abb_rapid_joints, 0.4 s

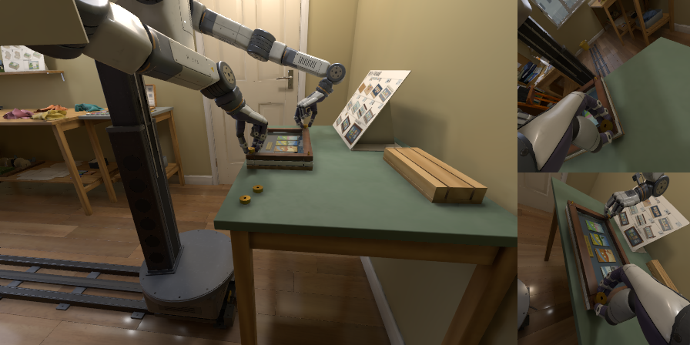R joints -3 67 -48 132 15 -42 37, 313 -204 864, -1 0 -100, 82 57 -1, 17, tips 14 30 124, 24 62 125, 7 62 125, -10 43 56, -22 42 51. L joints 66 -4 -82 19 84 -106 -162, 555 97 864, 0 0 -100, 99 -12 0, 17, tips 15 -30 124, 24 -62 126, 6 -62 125, -10 -43 56, -22 -42 51. Torso joints 809. Base. Camera 302 -887 1078, 4 92 -40, 100 -6 -3
T_ROB_R: MoveAbsJ [-3.3,67.1,-48.0,132.4,14.5,-42.5,37.3], vmax, fine, tool0;
T_ROB_R: g_MoveTo 17.5;
T_ROB_R: Set_thumb [14.1,29.6,124.1];
T_ROB_R: Set_index [23.8,62.3,124.9];
T_ROB_R: Set_middle [7.1,61.9,125.4];
T_ROB_R: Set_ring [-9.9,43.2,55.5];
T_ROB_R: Set_little [-21.8,41.6,50.9];
T_ROB_L: MoveAbsJ [65.6,-4.5,-82.2,19.3,83.8,-105.8,-162.0], vmax, fine, tool0;
T_ROB_L: g_MoveTo 17.2;
T_ROB_L: Set_thumb [14.6,-29.8,123.9];
T_ROB_L: Set_index [24.0,-61.5,125.6];
T_ROB_L: Set_middle [5.5,-62.4,125.0];
T_ROB_L: Set_ring [-10.1,-42.6,55.8];
T_ROB_L: Set_little [-22.0,-42.0,50.6];
Set_torso [808.7];
Set_base [0.0,0.0,0.0];

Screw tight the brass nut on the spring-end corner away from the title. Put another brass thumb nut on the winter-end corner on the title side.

T_ROB_R: MoveAbsJ [-16.1,43.0,-38.7,135.8,-14.8,-80.1,69.5], vmax, fine, tool0;
T_ROB_R: g_MoveTo 2.2;
T_ROB_R: Set_thumb [18.1,49.9,117.3];
T_ROB_R: Set_index [21.8,54.0,122.4];
T_ROB_R: Set_middle [5.1,51.0,120.4];
T_ROB_R: Set_ring [-10.3,42.6,55.6];
T_ROB_R: Set_little [-21.4,41.6,50.9];
T_ROB_L: MoveAbsJ [65.7,-4.5,-82.2,19.4,83.8,-105.9,-162.0], vmax, fine, tool0;
T_ROB_L: g_MoveTo 2.6;
T_ROB_L: Set_thumb [15.4,-49.4,117.2];
T_ROB_L: Set_index [21.8,-49.9,121.6];
T_ROB_L: Set_middle [6.1,-54.0,121.1];
T_ROB_L: Set_ring [-10.2,-42.8,55.7];
T_ROB_L: Set_little [-21.6,-42.1,50.5];
Set_base [0.1,0.0,0.0];
